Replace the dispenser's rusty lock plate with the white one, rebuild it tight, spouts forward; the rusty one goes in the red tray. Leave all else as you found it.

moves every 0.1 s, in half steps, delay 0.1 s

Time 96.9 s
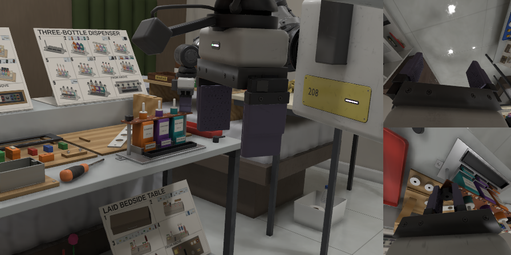C513 R497572613500600500508500400026e568489630 L511530361500600500463500593094e589497340

R500500500500496500500
R500500500500508500500
R500500500500548500500
R500500500500590500500e498498499
R500500500500612500500
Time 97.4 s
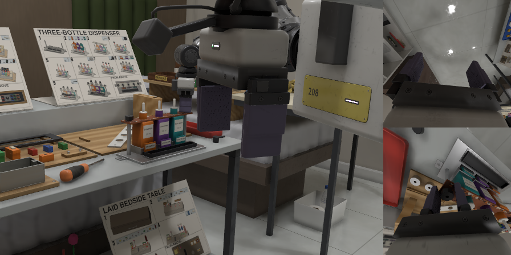C513 R497572613500600500478500403032e567488630 L511530361500600500463500593094e589497340

R500498500500616500500
R500498500501618498500e498496499
R500500500501618498500
R500502500500618500500
R500500500500618500500e498494499
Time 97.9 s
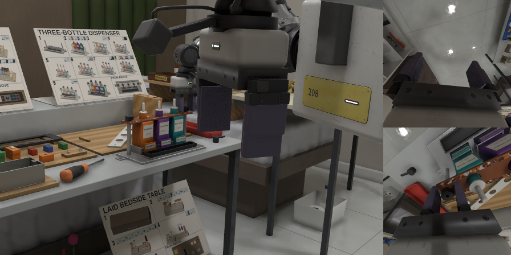C513 R497572613501600500408501461032e567488630 L511530361500600500463500593094e589497340

R500500500500618500500
R500500500500618500500
R500500500500616500500e498496499
R500500500500616500500
R500500500500618500500
